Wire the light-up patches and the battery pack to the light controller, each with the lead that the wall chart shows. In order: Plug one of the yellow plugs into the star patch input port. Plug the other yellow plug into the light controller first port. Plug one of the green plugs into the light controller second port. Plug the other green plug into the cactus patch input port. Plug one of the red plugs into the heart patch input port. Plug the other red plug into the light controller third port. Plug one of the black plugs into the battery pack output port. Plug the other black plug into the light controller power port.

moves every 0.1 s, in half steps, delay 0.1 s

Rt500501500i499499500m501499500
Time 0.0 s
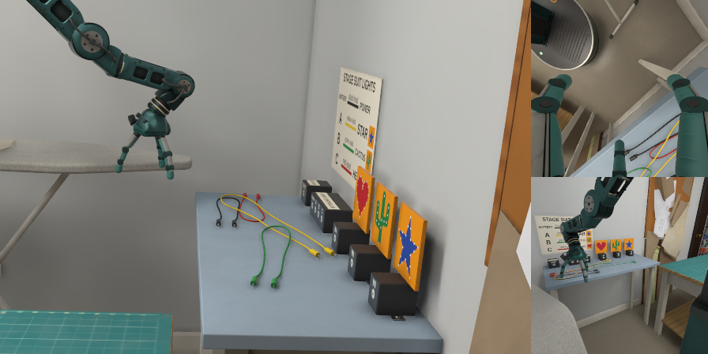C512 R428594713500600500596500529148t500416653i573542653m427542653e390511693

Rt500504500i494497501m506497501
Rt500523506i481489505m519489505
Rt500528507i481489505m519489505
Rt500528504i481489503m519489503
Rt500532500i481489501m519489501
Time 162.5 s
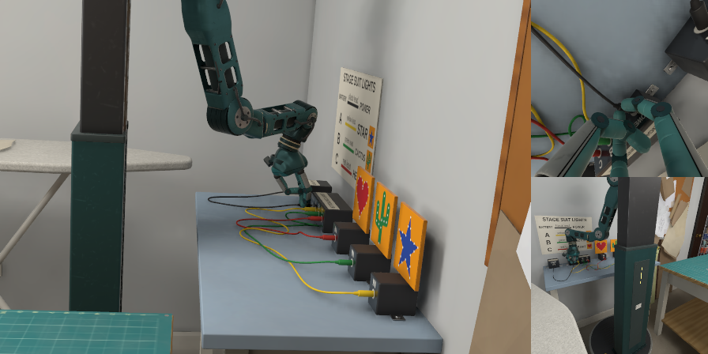C512 R532610710535593505593464513019t500530605i511506650m490506650e482547662

hold
hold
Rt500500501i502501498m499501498
Rt500500502i508504499m492504499
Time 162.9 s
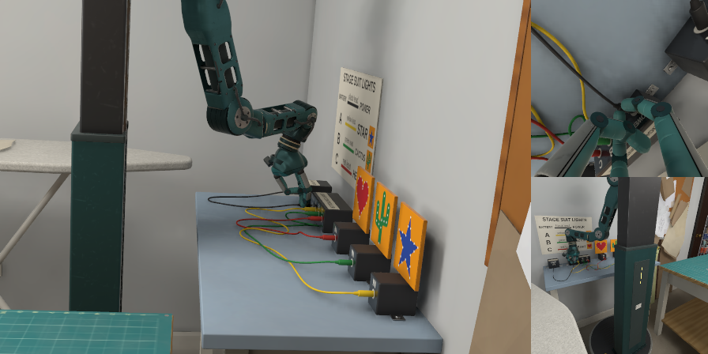C512 R532610710535593505592464513019t500530605i511506650m490506650e482547662

Ri508504499
Ri510505500m491505500
Rt500500498i502501503m497502503
Rt500499497i497499503m501499503
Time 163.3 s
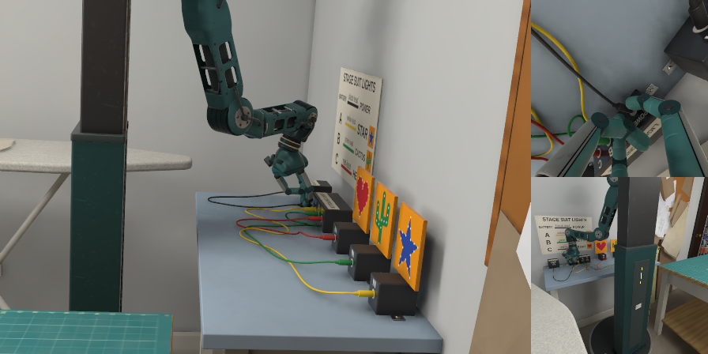C512 R532610710536593505592464513030t500529607i518510648m483510649e482547662

Ri495497502m504498502
Ri497498501m503498501
Rt500500501
Ri500500501
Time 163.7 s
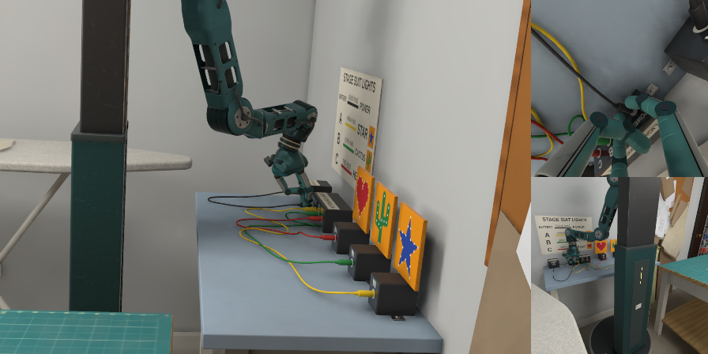C512 R532610710536593505592464513027t500529604i516509651m484509652e482547662

hold
Rt500501502
R498500500
R492500499500502500500
R484502499500504498500
R482502499
R484502499500502498500
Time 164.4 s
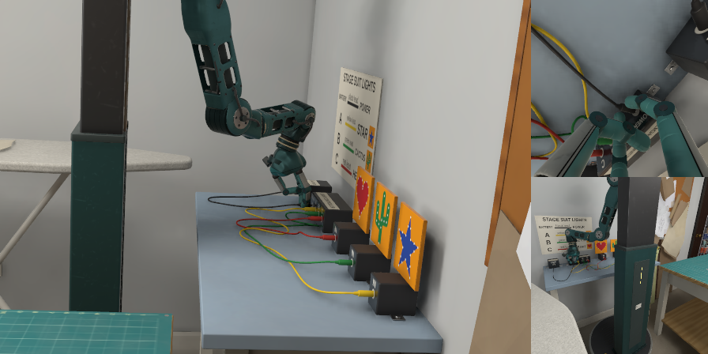C512 R531610710536593504592464512028t500530607i516509652m484509652e481548661

R490502498
hold
hold
hold
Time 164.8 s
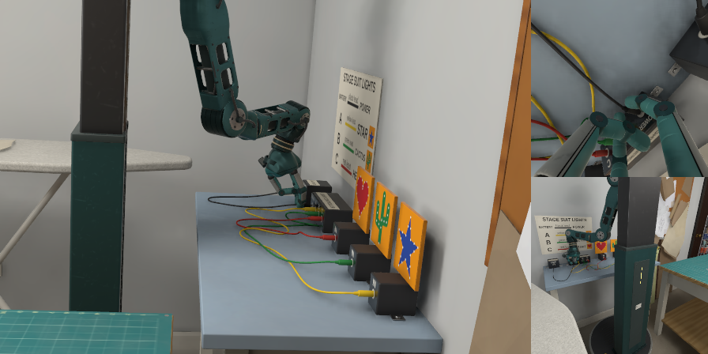C512 R528610710537593504592463511028t500530607i516509652m484509652e479548660

hold
Ri486492494m515492493
Ri484491491m516491491
Ri484491490m516491490
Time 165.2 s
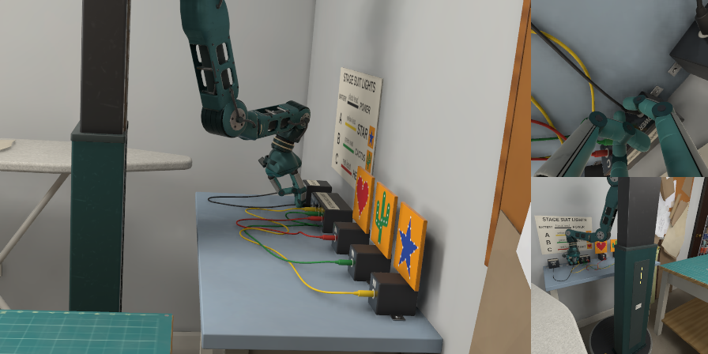C512 R528610709537593504592463511017t500530607i509505650m491505649e479548660

Ri485491489m515491489
hold
hold
hold
Rt500499498
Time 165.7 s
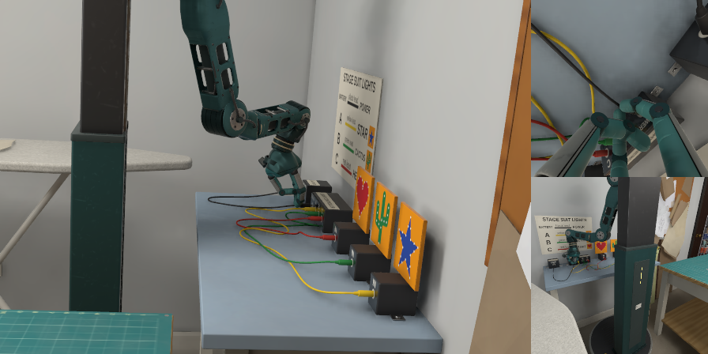C512 R528610709537593504592463511015t500529604i508505649m492504648e479548660

Rt500499497
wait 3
R506500501
R514500503
R520498504
R526498505
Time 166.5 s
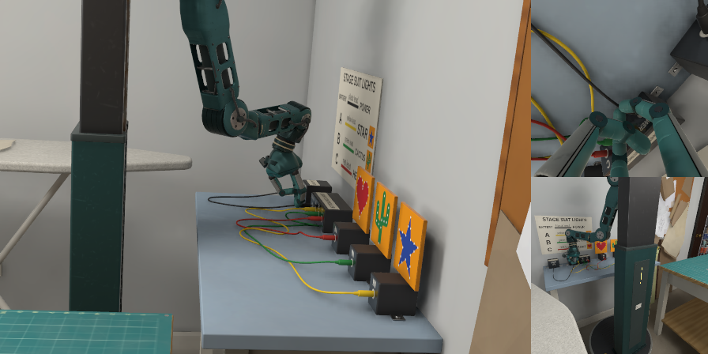C512 R529611709536593504593464511014t500529604i507504648m493504648e480548661

R529496505t500501502
R533496506503502496500t500500499
R528498503t500500499
R529496506
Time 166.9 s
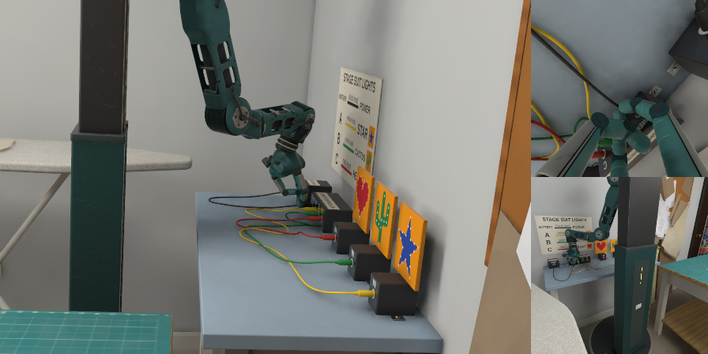C512 R530611710535594504593465511014t500529604i507504648m493504648e482547662

hold
Rt500500501
hold
hold
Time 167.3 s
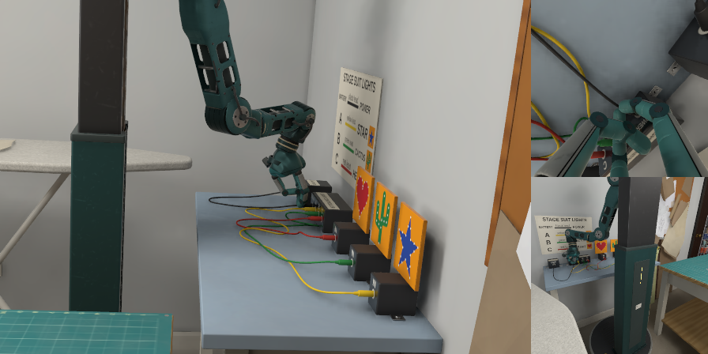C512 R530610710535594504593465511013t500529604i507504648m493504648e482547662

R522498504
R514496503
R506498501
R500498500
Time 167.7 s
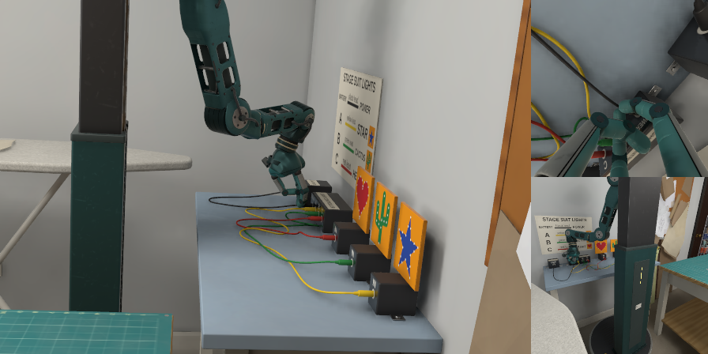C512 R530610710536593504593464510013t500529604i507504648m493504648e481547662

R496498499
R496498499
R496498499
R496498501
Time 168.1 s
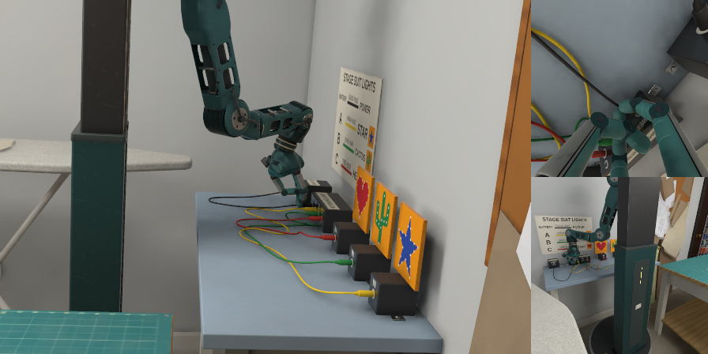C512 R530610710537593504592463510014t500529604i507504648m493504648e480548661

Rt500500501
hold
R496500499t500500502
hold
Ri503502499m497502499
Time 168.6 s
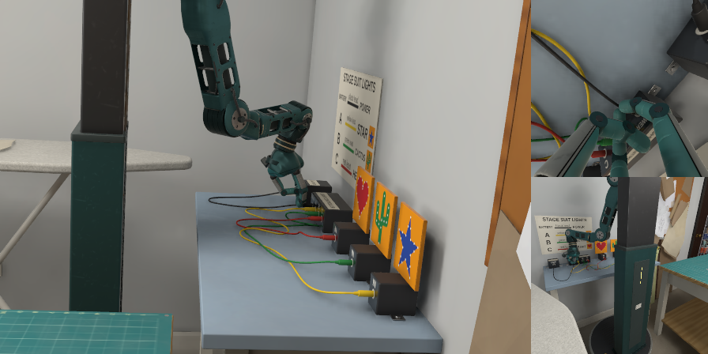C512 R530610710537593504592463510014t500529605i507504648m493504648e480548661

Rt500500498i508504499m492504499
hold
Ri510506501m490506501
Ri506504504m493504504
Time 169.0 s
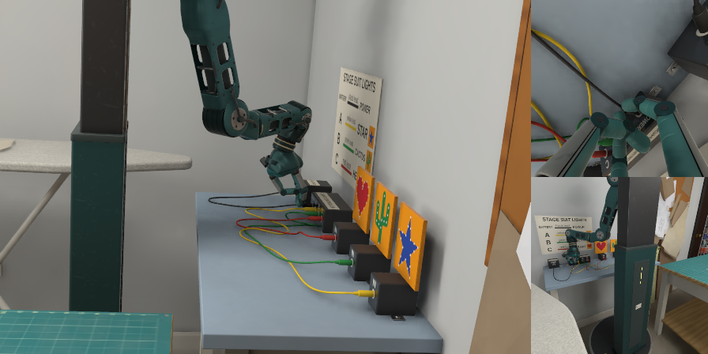C512 R529610710537593504592463510022t500529605i513507647m488507647e480548661

Ri502501504m497502504
Rt500500501m501500503
Ri498499502m502499502
Rt500500502
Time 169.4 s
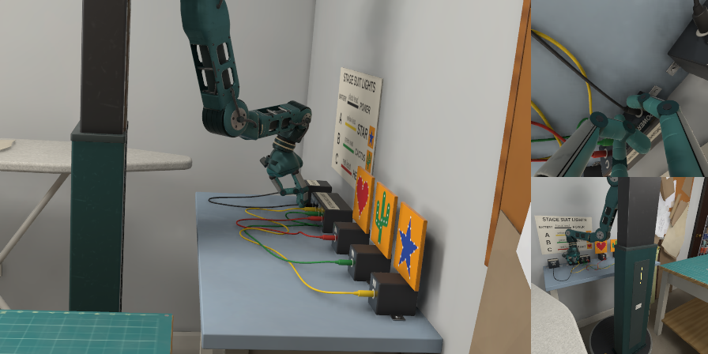C512 R529610710537593504592463510031t500529604i518510651m482511651e479548661

hold
hold
hold
R498490500500500502500
R496480501
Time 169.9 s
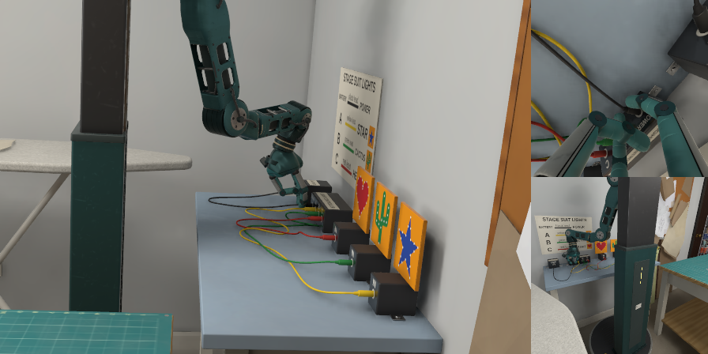C512 R529610710537593504592463510029t500529606i517510652m483510652e480548661

R492468511501500496500
R488464522500500488500
R488474541501500474500
R489484557503500460500
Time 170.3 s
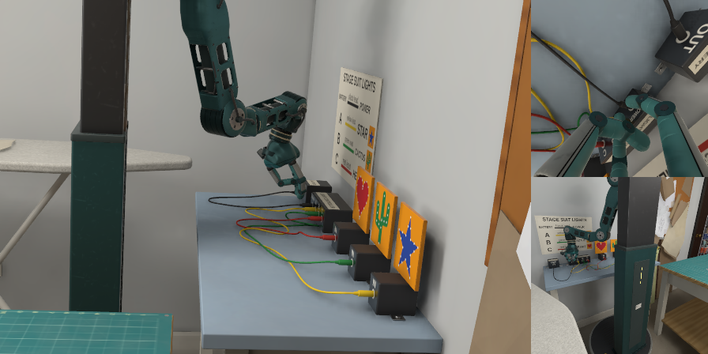C512 R528603713542591505590457510029t500529606i517510652m483510652e478548661

R490478575506500458500
R490466586505500462500
R494452586502500478500
R496442577
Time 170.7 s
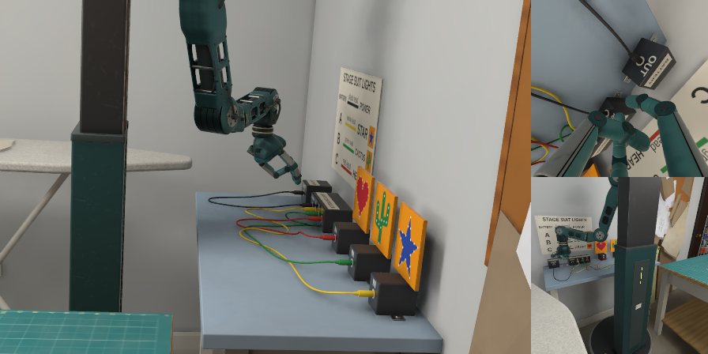C512 R526597730566575507574434508029t500529606i517510652m483510652e474548666

R498442565501498504500
R498448553501498508500
R501456541501500508500
R500464531499500508500
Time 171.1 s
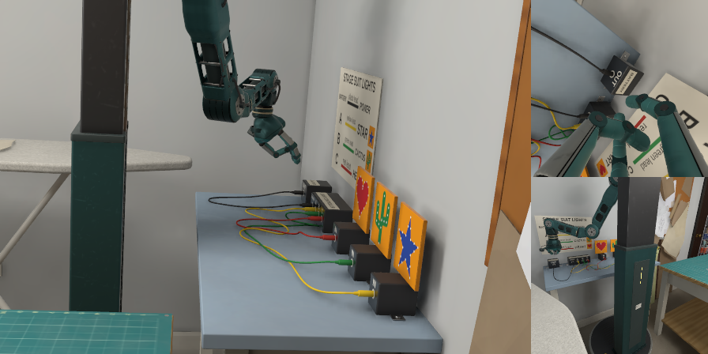C512 R526585743564576507576435509029t500529606i517510652m483510652e477542679

R498476520499500506500
R500484512
hold
R500498502500500502500
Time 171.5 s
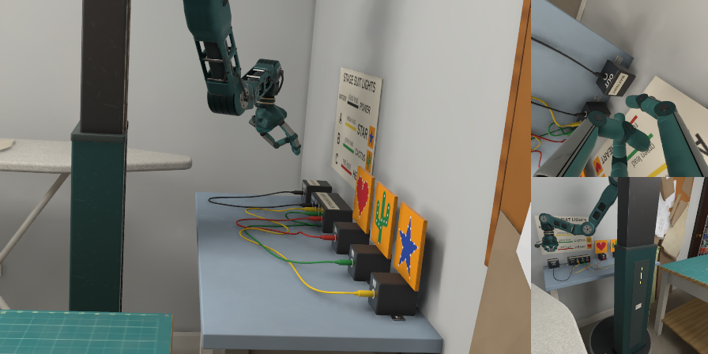C512 R525581747562578507578438509029t500529606i517510652m483510652e479538685

hold
hold
hold
Rt500468539
Rt500453542i505503500m495503500
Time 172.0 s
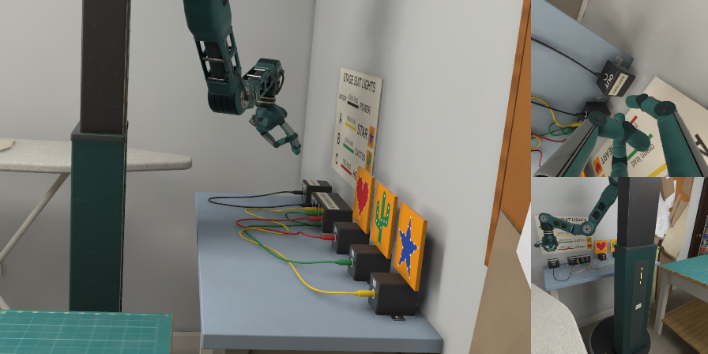C512 R525581747561579506578439509029t500529606i517510652m483510652e480538685

Rt500448534i510506500m490506500
Rt500463512i514508500m486508500
Rt500475504i515509500m485509500
Rt500482501i516509500m484509500
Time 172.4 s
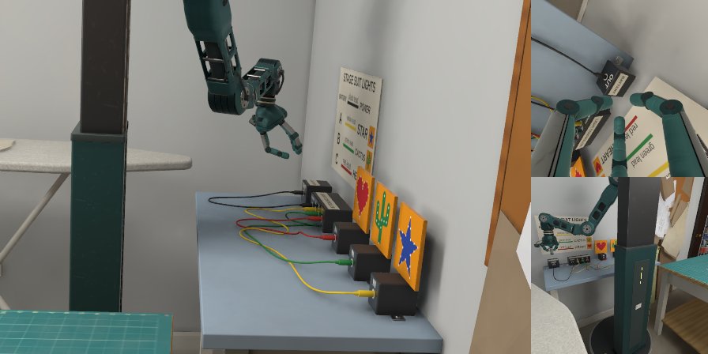C512 R525581747561579506578439509039t500475651i526515652m474515652e480538685

Rt500481500i516509500m484509500
Rt500479501i516509500m484509500
Rt500479501i516509500m484509500
Rt500481500i516509500m484509500
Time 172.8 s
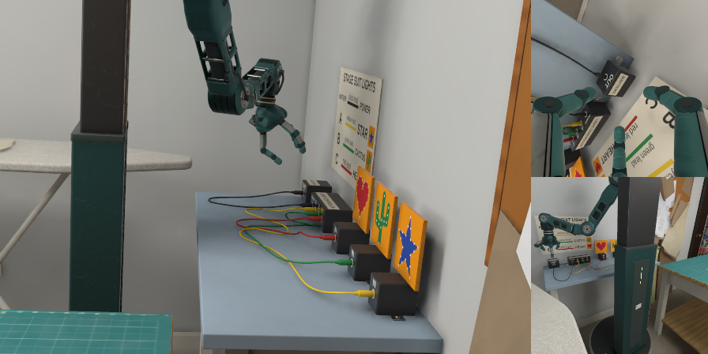C512 R525581747561579506578439509086t500449652i545526653m455526653e480538685

Rt500485500i516509500m484509500
Rt500483500i513507500m485509500
Rt500485500i510506500m488507500
Ri509505499m492505499
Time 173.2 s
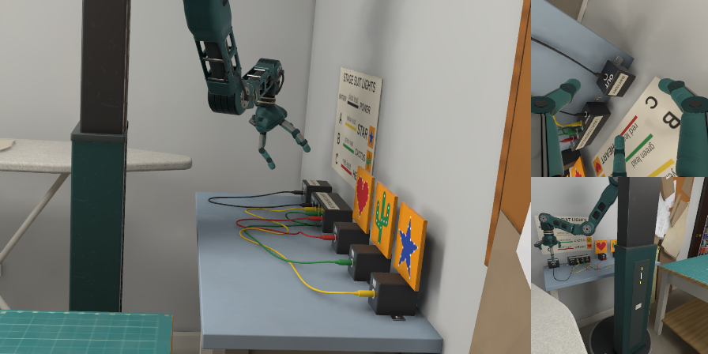C512 R525581747561579506578439509132t500425653i564537653m435538653e480538685

hold
hold
hold
hold
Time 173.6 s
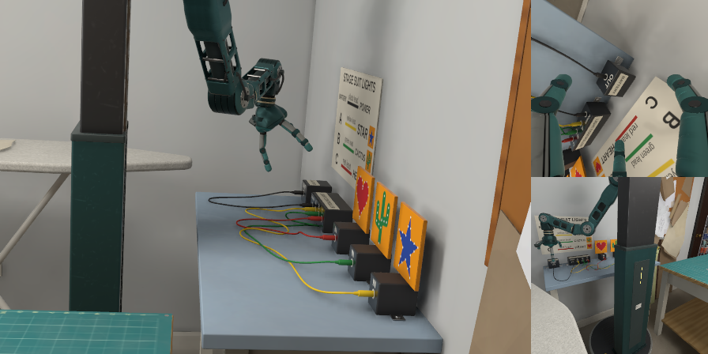C512 R525581747561579506578439509148t500416653i573542652m427542652e480538685

hold
hold
hold
hold
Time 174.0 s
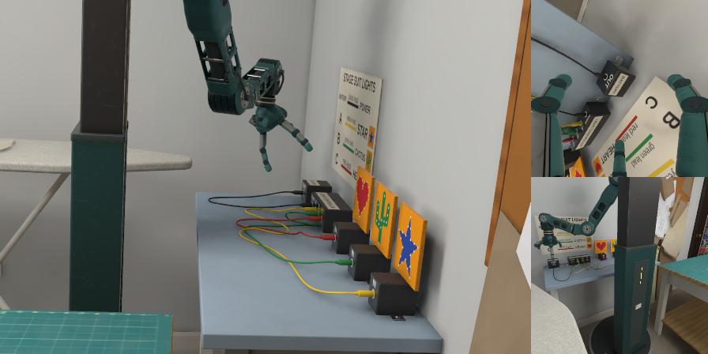C512 R525581747561579506578439509148t500416653i573542652m427542652e480538685

hold
hold
hold
hold
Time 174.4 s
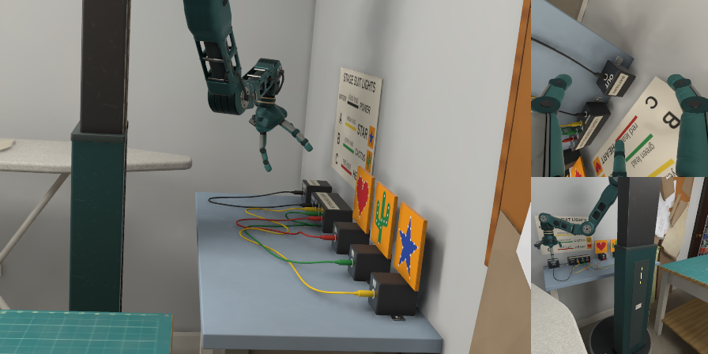C512 R525581747561579506578439509148t500416653i573542652m427542652e480538685

done
